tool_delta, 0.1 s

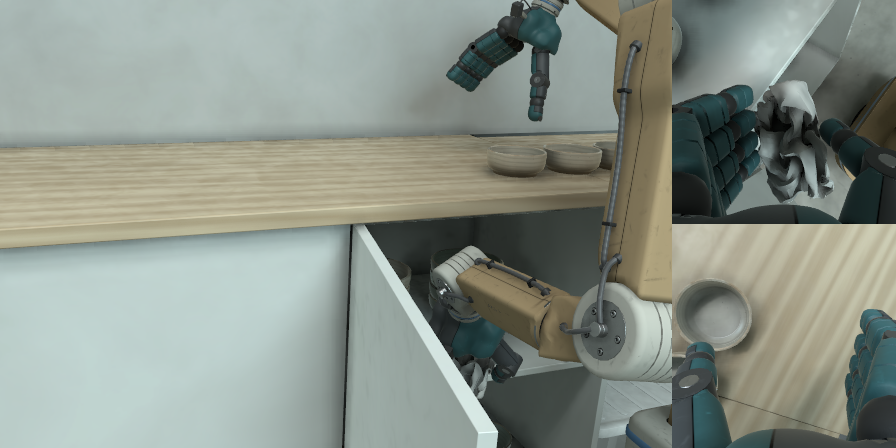R 345 143 1447, -43 90 -6, -68 -28 67, 156, tips 0 -96 181, 43 93 184, 14 93 184, -14 93 184, -43 93 184. L 257 577 1097, 21 80 57, 82 17 -54, 73, tips 0 55 180, 43 -43 183, 14 -43 183, -14 -43 183, -43 -43 183. Camera 1164, 1 29 96, 100 -3 0

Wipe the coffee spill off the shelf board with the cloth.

R500500500500500500500i500500500m500500500r500500500l500500500 L482530465501497496485t500494500i500503500m500503500r500503500l500502500
